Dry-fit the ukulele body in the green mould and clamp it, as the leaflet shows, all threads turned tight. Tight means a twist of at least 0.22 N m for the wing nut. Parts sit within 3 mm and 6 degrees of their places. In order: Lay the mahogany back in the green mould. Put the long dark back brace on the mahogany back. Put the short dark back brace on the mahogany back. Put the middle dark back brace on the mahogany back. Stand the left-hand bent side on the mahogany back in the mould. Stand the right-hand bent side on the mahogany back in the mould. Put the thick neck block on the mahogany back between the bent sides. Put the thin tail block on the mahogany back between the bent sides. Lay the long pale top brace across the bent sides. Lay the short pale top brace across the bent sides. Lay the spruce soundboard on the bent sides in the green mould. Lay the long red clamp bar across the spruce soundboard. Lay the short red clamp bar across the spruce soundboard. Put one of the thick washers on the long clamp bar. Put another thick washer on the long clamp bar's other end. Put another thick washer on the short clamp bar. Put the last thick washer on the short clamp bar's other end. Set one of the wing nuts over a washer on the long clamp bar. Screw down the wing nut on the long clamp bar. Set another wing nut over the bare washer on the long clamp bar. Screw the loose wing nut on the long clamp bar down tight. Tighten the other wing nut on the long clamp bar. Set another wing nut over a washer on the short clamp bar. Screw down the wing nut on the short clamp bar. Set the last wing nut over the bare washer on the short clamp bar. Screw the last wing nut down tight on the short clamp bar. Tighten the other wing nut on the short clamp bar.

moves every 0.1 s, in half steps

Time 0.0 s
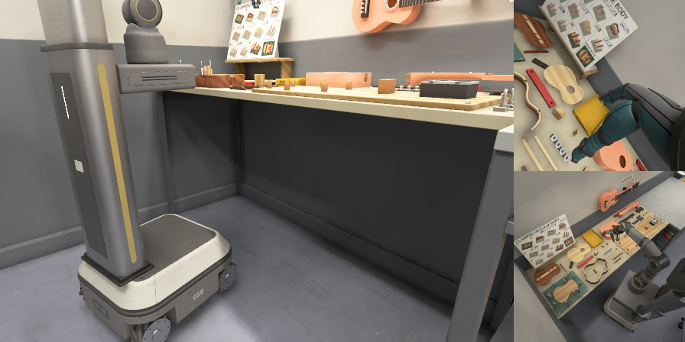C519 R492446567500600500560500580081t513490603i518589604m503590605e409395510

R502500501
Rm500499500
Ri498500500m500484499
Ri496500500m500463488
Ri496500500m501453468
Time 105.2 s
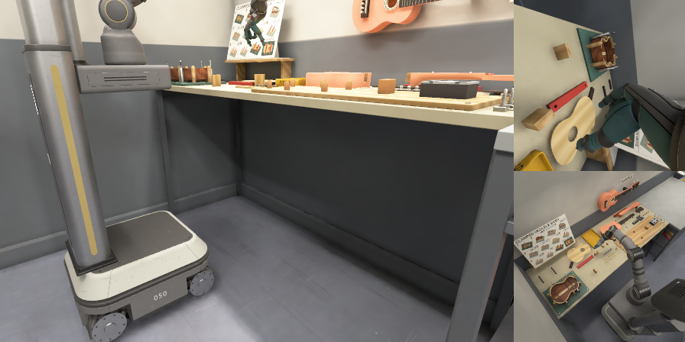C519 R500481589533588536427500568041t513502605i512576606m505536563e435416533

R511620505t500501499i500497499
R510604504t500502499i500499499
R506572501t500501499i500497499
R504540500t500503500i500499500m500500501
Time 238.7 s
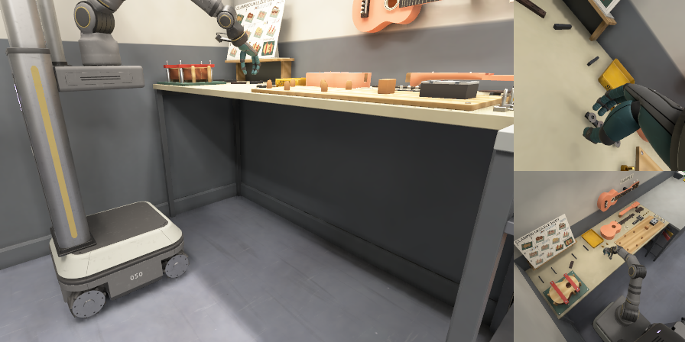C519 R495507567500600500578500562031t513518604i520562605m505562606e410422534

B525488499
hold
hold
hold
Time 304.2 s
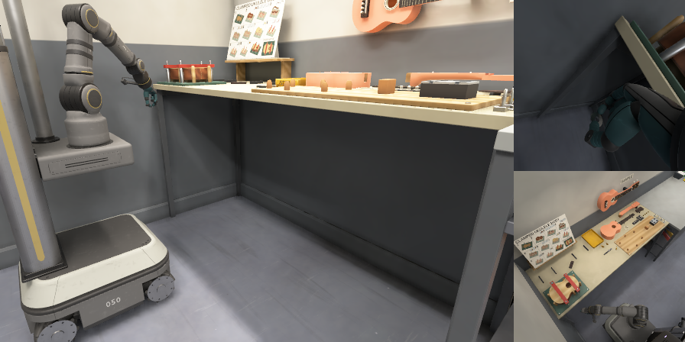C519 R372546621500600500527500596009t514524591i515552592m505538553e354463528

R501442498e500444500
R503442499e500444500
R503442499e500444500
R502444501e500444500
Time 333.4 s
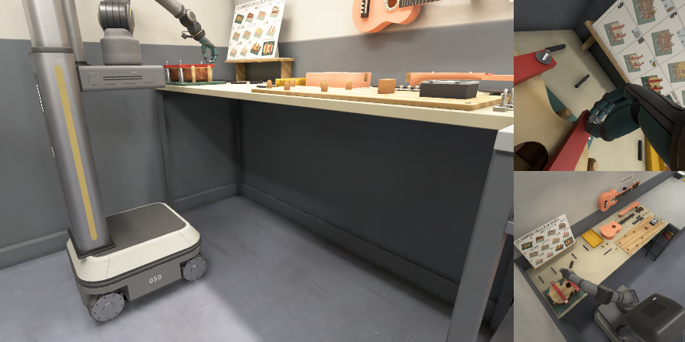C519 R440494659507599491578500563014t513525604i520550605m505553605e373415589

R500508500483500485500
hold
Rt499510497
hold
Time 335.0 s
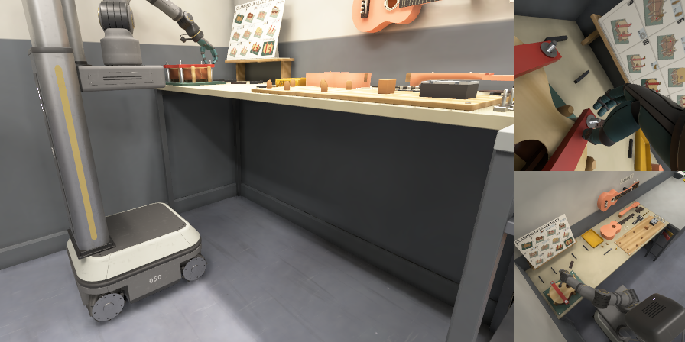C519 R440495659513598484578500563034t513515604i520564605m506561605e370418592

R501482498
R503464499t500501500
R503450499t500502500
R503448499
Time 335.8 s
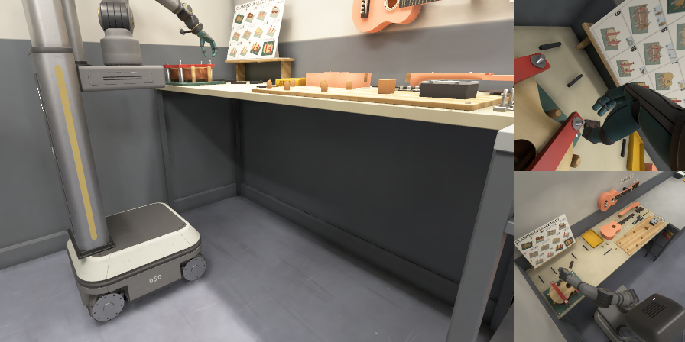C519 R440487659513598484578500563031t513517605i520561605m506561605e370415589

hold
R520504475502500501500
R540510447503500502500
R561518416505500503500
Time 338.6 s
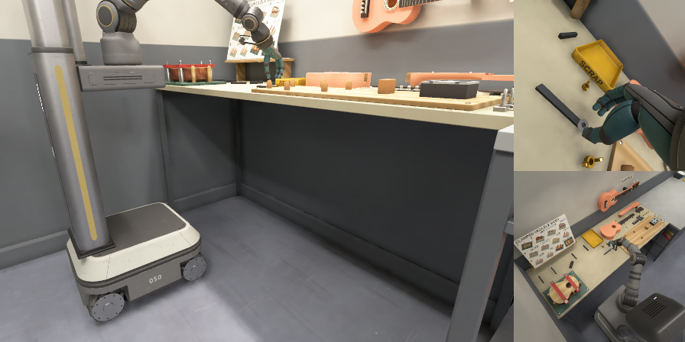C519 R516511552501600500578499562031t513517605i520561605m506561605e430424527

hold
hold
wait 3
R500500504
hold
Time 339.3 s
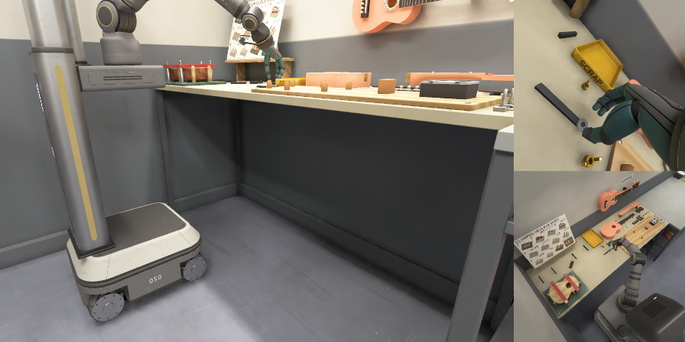C519 R516511552501600500578499562031t513517605i520561605m506561605e430424527

R498498503
R499498502
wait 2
R500508500501500503500
R503518499
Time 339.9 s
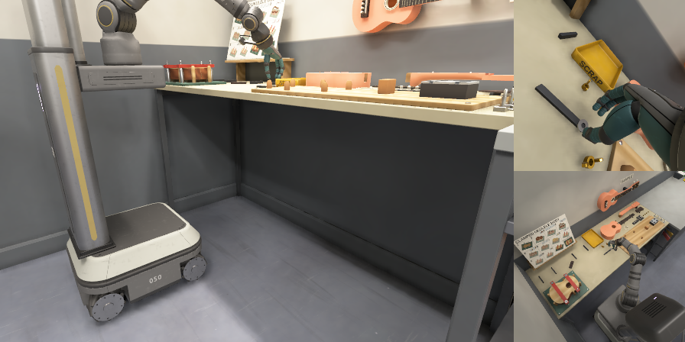C519 R516511552500600500578500562031t513517605i520561605m506561605e430424527

R503532499
R503540499
R500538500
R500532500
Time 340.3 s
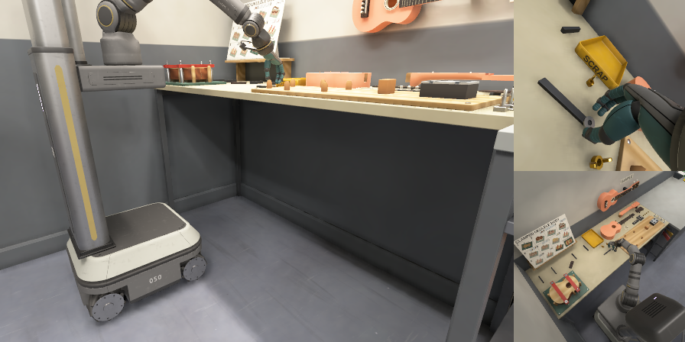C519 R516516552499600500578500562031t513517605i520561605m506561605e432428527

R500520500
hold
hold
hold
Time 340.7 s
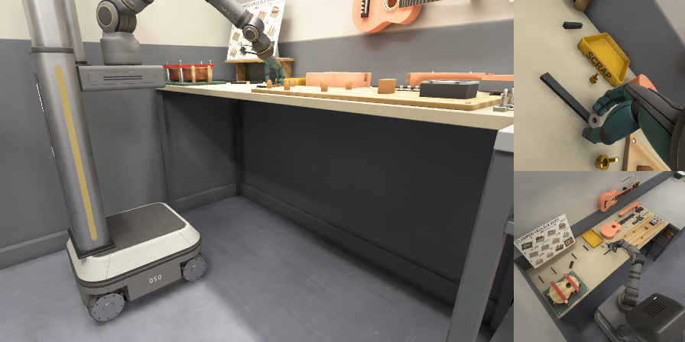C519 R516519552500600500578500562031t513517605i520561605m506561605e433429526

hold
Rt499505500i500496500m500494500
hold
Rt500505500i500496500m500494500
Rt500504500i500496500m500494500
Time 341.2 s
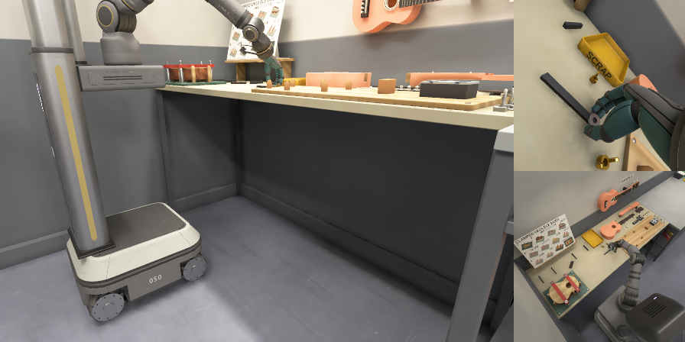C519 R516519552500600500578500562021t513522605i520557605m506555606e433429526

Rt500504500i500496500m500494500
Rt500499500i500496500m500499500
Ri500496500
Ri500496500
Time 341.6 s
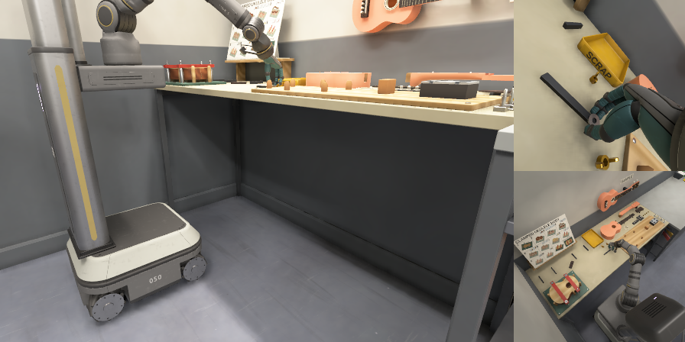C519 R516519552500600500578500562018t513522605i520552605m506553606e433429526

Ri500495500
Ri500495500
hold
Rt500506499i499499499m500497499
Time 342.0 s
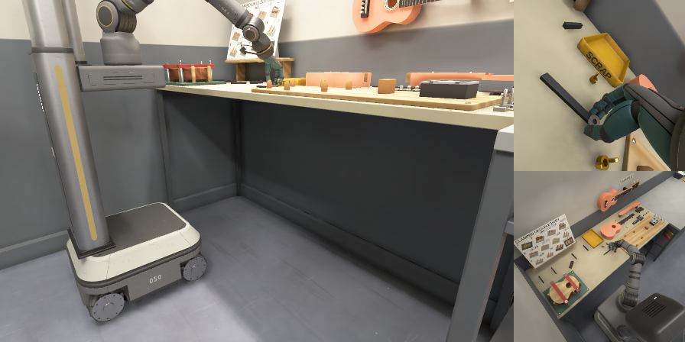C519 R516519552500600500578500562017t513522605i520549606m506553606e433429526

Rt501510498i499497498m499495498
Rt501511498i499496498m499494498
Ri499495499
Rm500494498
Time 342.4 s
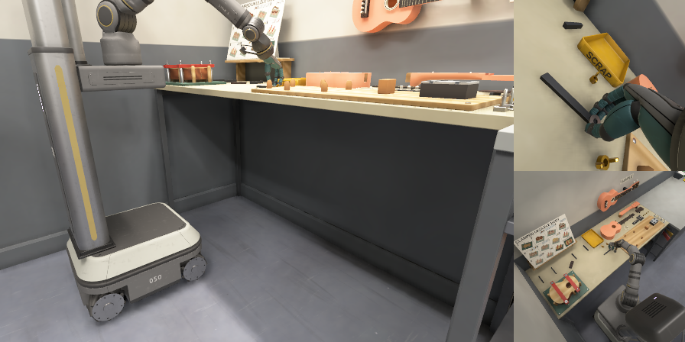C519 R516519552500600500578500562013t513525604i520549605m505552606e433429526

Ri499495498
Rt500509497
Ri499495498
Rm500494497
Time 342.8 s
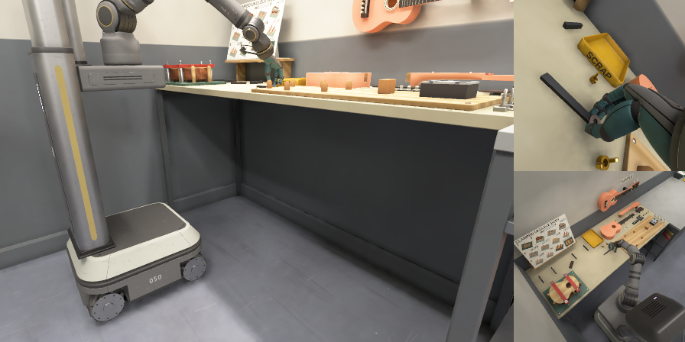C519 R516519552500600500578500562013t513525604i520549605m505552606e433429526

hold
hold
hold
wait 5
R498494499
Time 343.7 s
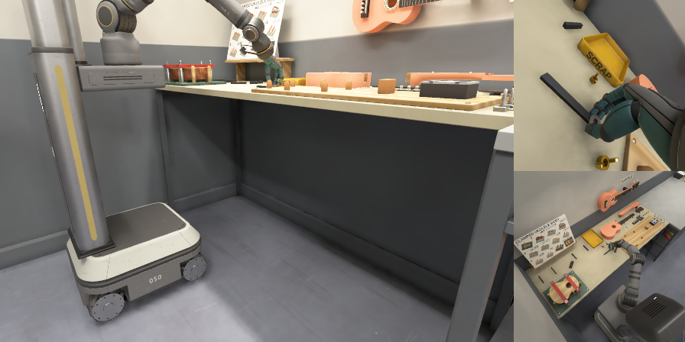C519 R516519552500600500578500562013t513524604i520549605m506552605e433429526

R498484499
R500470500
R500458500t499510498
R502460501
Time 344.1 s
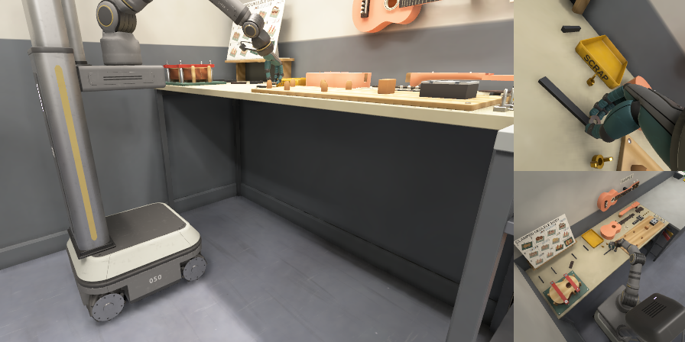C519 R516516552500600500578500562013t513524604i520548605m506552605e432427527

hold
R500488500
hold
hold
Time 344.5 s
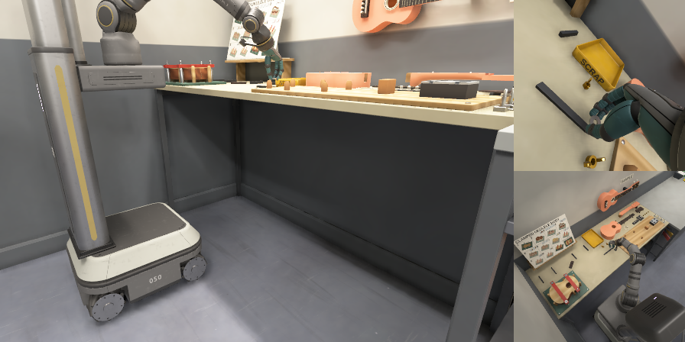C519 R516512552500600500578500562013t512524605i520548605m506552605e431425527

R500498500
Rt501511497i500497499
hold
R489494510497504501500
R470486529497510501500
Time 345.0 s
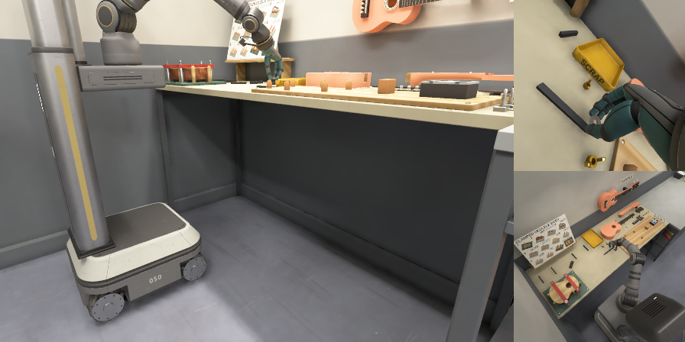C519 R516512552499600500579500562013t512524605i520548605m506552605e431425527

R447476552496516500500
R424470573494522501500
R411466586494526501500
R403468593492528502500
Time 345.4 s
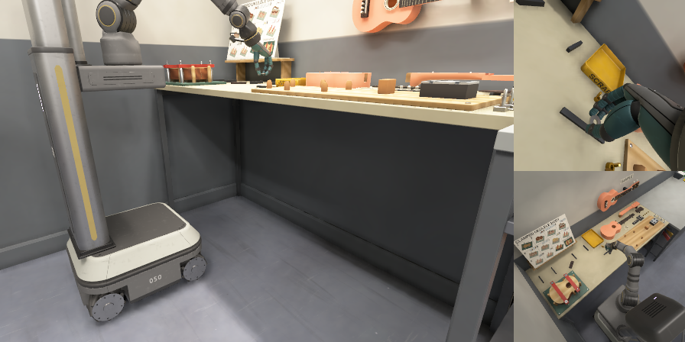C519 R504507564499600497586503551013t512524605i520548605m506552605e423414535

R402470594492530502500
R403472593492528502500
R404472591493528503500
R405472589493528503500e403470600
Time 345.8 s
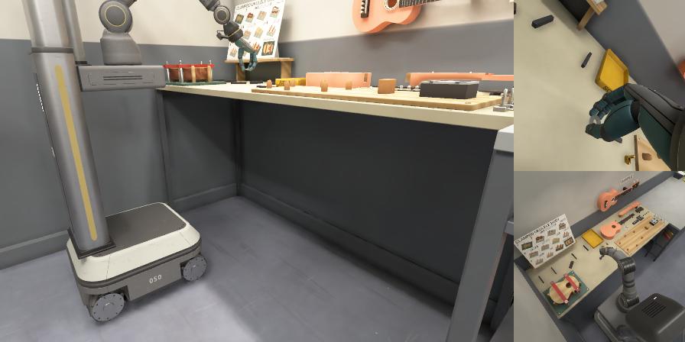C519 R488503579497600493593506537013t512524605i520548605m506552605e410405553

R406470592495528504500e401480587
R404470594494530501500e399488576
R402470594494530501500e398494566
R398472592494530501500e398498555
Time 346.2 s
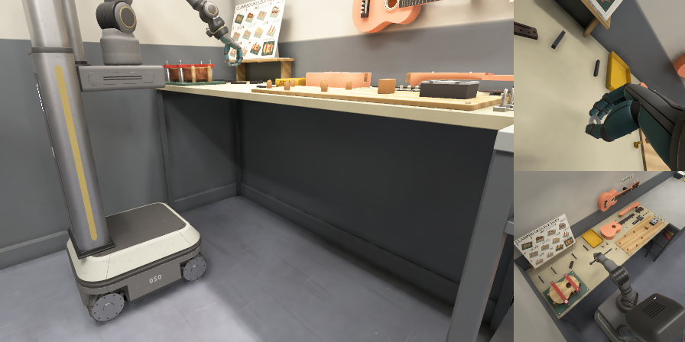C519 R474499592494599491597508524013t512524605i520548605m506552605e394402566

R397472591497528501500
R393474589497526501500
R389474584498522499500t502511497
R385476579499520497500
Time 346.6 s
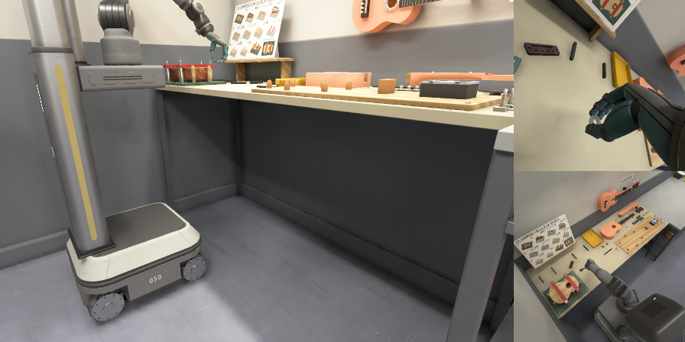C519 R455494608492599490599509507013t512524605i520548605m506552605e380402572

R383478576502518497500
R380480572503516495500
R380480569504516493500
R377482565504514493500
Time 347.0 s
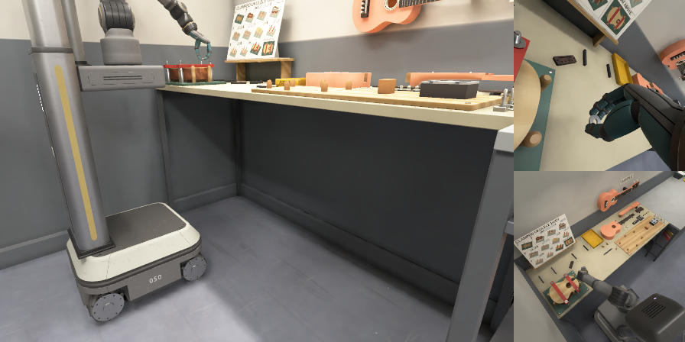C519 R436491620495600492600505498013t513524604i520548605m506552605e368403572

R377486565504514493500
R377490563504512493500
R383494560504512493500
R401500550503510495500
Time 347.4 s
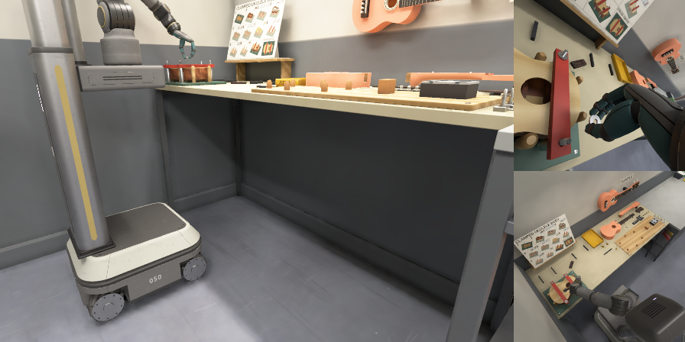C519 R416489630499600495600501491013t513524604i520548605m506552605e358405572

R429502536502506497500
R459504521501504498500
hold
hold
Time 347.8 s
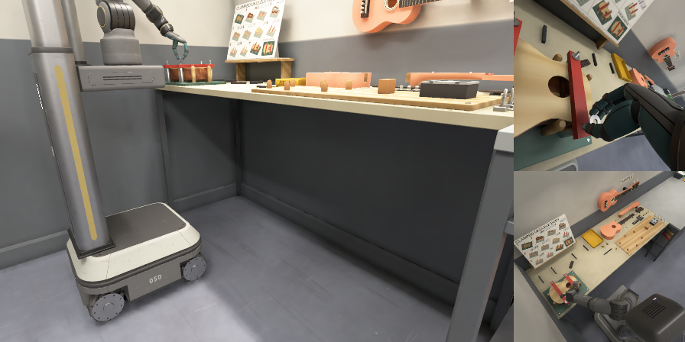C519 R409490634500600495599499488013t513524604i520548605m506552605e353408573

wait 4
R504498498
hold
R504498498
hold
hold
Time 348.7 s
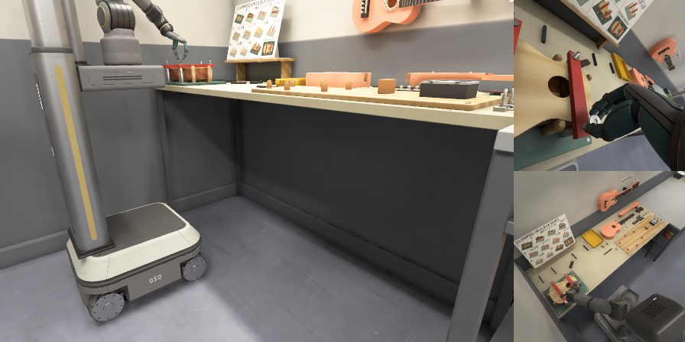C519 R409490634500600495599499488013t513524604i520548605m506552605e354408573

R502506497502498501500
R501512494
R501514494
R502512497503500499500
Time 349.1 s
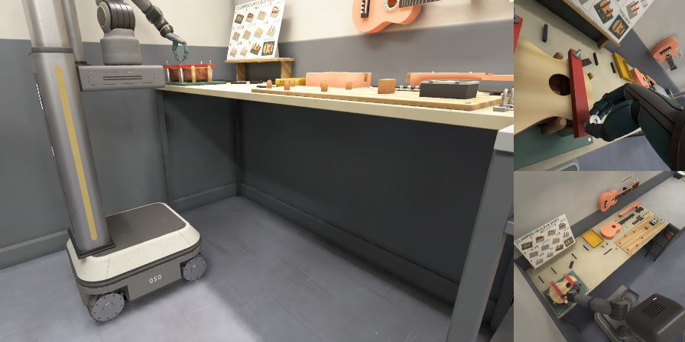C519 R409491634500600496599500489013t513524604i520548605m506552605e353408573

hold
R504504498
hold
R504500500
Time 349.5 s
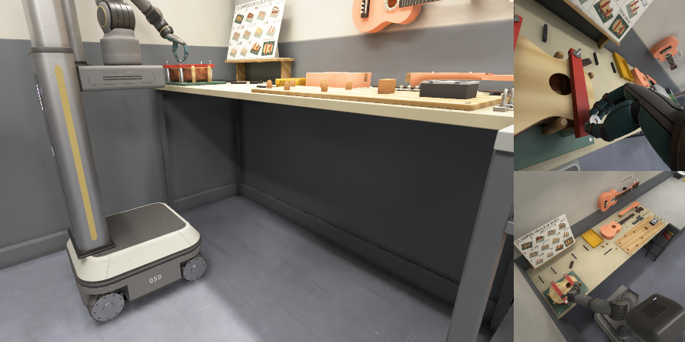C519 R409492633500600497599499489013t513524605i520548605m506552605e353408573

hold
R503500502
R502500501i499498499m499494498
R500500500
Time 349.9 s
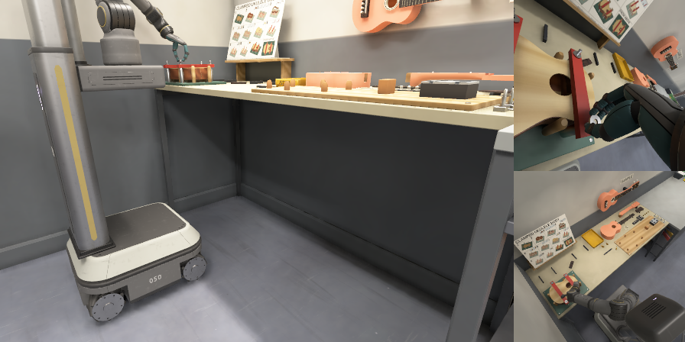C519 R409492634500600497599499489013t513524604i520549605m505552605e353408573

hold
R499500497
R502500497
R502500497
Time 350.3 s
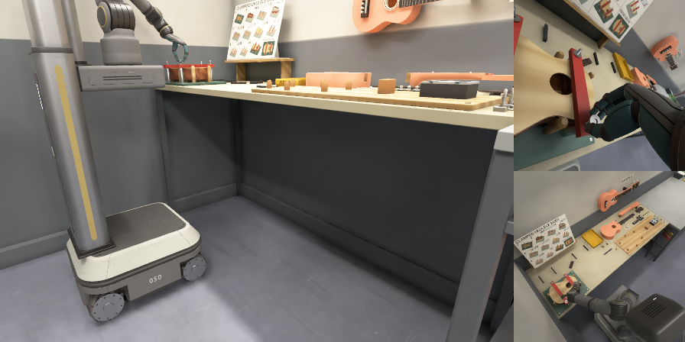C519 R409492634500600497599499489013t513525604i520549605m505552605e353408573

R504500498
R503502499t499511496
hold
R503502499
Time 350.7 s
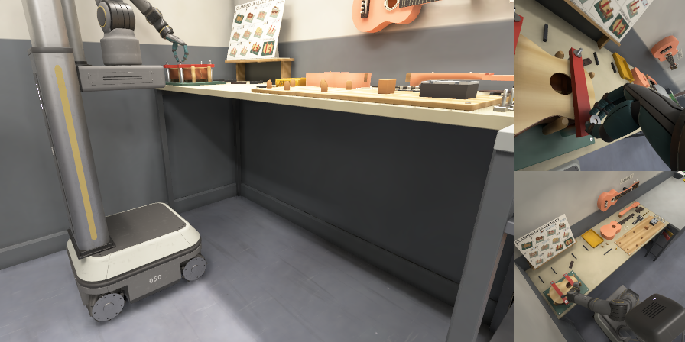C519 R409493634500600497599499489013t513525604i520549605m505552605e353408573

hold
hold
R503508499
R504516498
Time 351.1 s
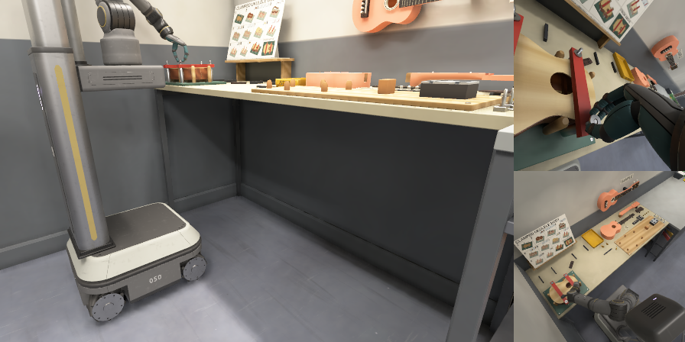C519 R409493634500600497599499489013t513525604i520549605m505552605e353408573

hold
hold
R503504499
hold
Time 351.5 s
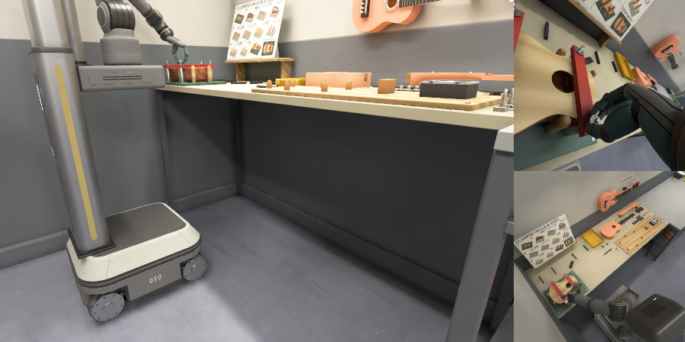C519 R409495634500600497599499489013t513525604i520549605m505552605e352409574

hold
hold
Rt499505499i500499500m500497499
Rt500499500i500500501m500499500
Ri500501500m500501500
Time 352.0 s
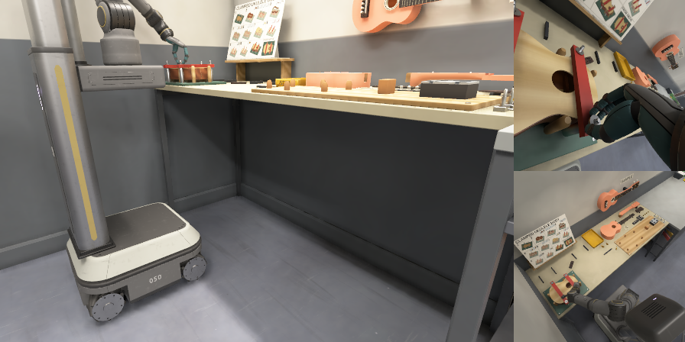C519 R409495634500600497599499489015t513523604i520550606m505552606e352409574

Rt500499500i500502500m500502500
Rt500499500i500503500m500503500
Rt500498500i500503500m500503500
Rt500494500i500509500m500507500
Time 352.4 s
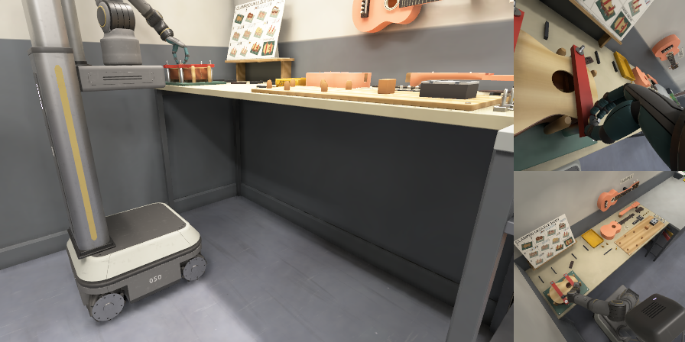C519 R409495634500600497599499489019t512522604i520552605m505555606e352409574

hold
Rt500497500
Ri500503500
R503490499
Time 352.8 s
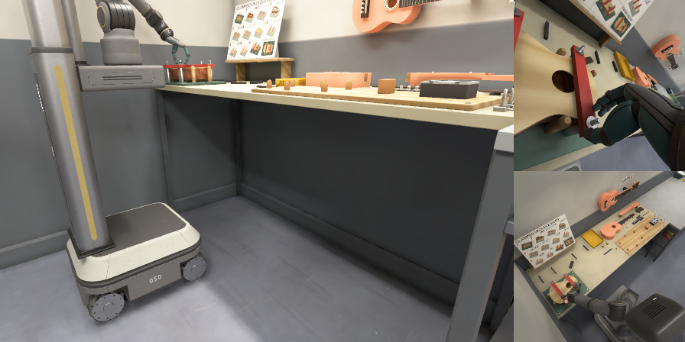C519 R409495634500600497599499489031t512517604i520560605m505561606e352409574

R503474499
R503458499
R503448499
R503454499
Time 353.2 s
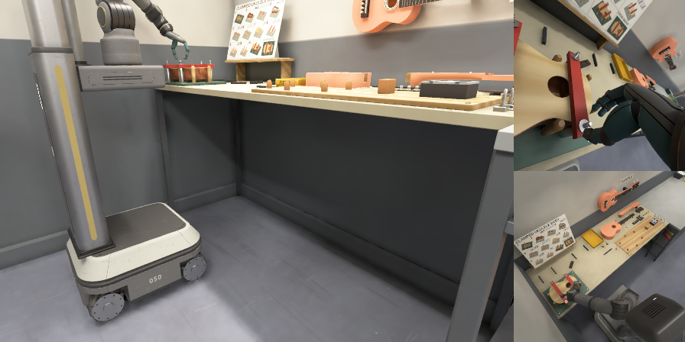C519 R409489634500600497599500489031t512517604i520561605m505561606e354407572

R504470498
R502486497
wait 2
R503498499
hold
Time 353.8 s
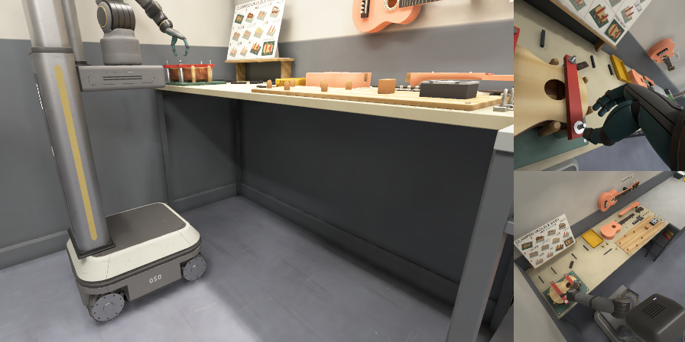C519 R409486633500600497599499489031t512517604i520561605m505561606e355405570

Rt500497501i499504501m500497498
Rt500489502i497514502m499485489
Rt500480501i496522500m500478474
Rt501478499i496522498m501480467
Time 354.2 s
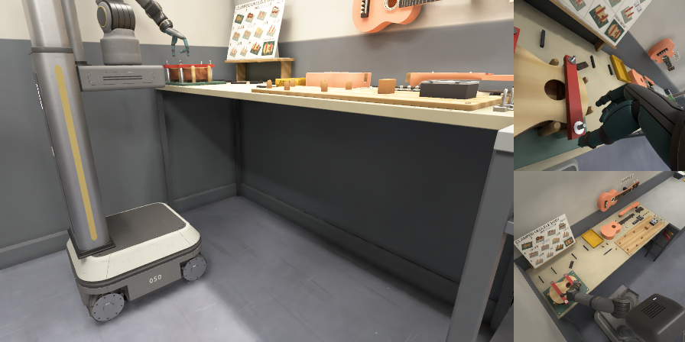C519 R409486634500600497599499489045t512502606i517579607m504541586e355405570

Rt500483497i495514497m501490472
Rt500491498
Ri498502499
Rm500501496
R507500497t500506501i500498501
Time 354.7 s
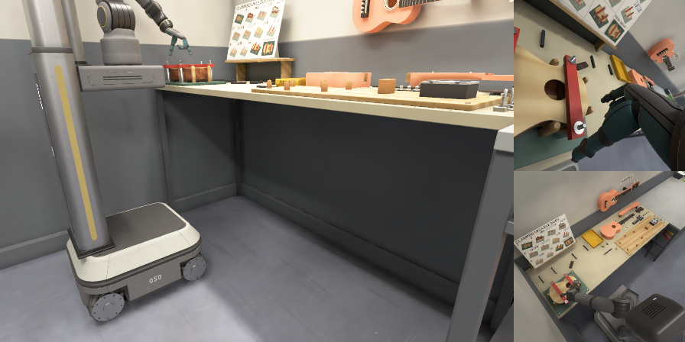C519 R409486634500600497599499489059t512490603i513589604m505536564e355405570

R528504485t500512501i500493501
R558510470500502500500t500515501i500487501
R591516455500504500500t500512500i500487500
R612520444502506501500t500511500i500488500
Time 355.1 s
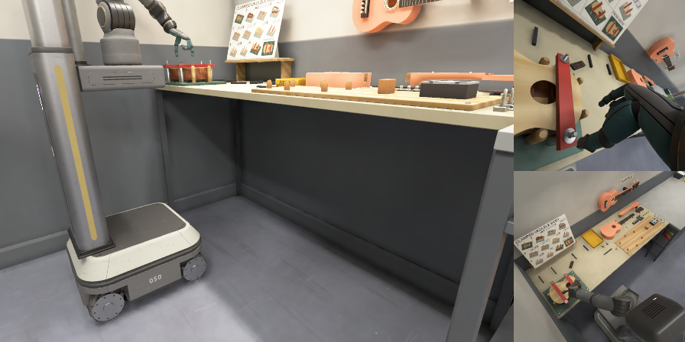C519 R414487631500600497599499489042t513503605i513578605m505537563e357405570

R623522437502506501500t500512500i500487500
R628524433500506500500t500512500i500487500
R628524433500506500500t500501500i500498500
R630524434500506500500t501510498i501490498m500500498
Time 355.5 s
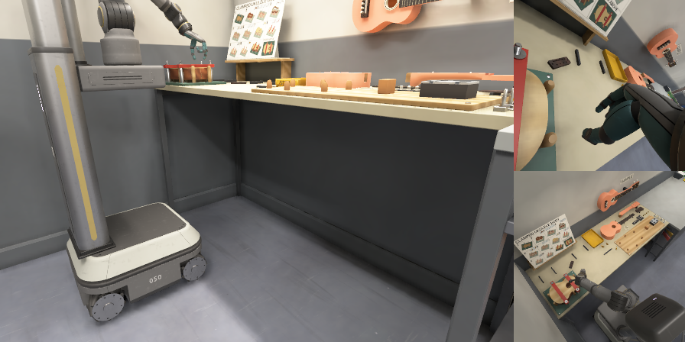C519 R436491620499600497599500485021t513516605i513563605m505537563e364404573

R631524433t500501500i500496500m501500500
R631524433503506499500t500503500m500500501
R629524432t500507499i500494499m500499500
R629524432503506499500t500501500i499500500m499500500
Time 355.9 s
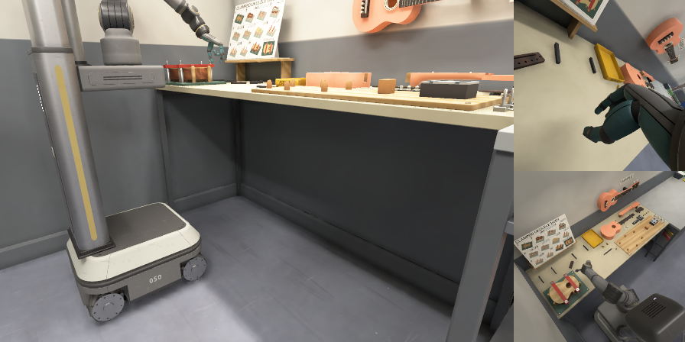C519 R457495609499600498598500482014t513521604i513557605m505537562e374406578

R629524432t500507499i500493499m500500499
R629524432501506498500t500497501i500503501m500501500
R631524433501506498500i500503501
R629524432501506498500m500500501
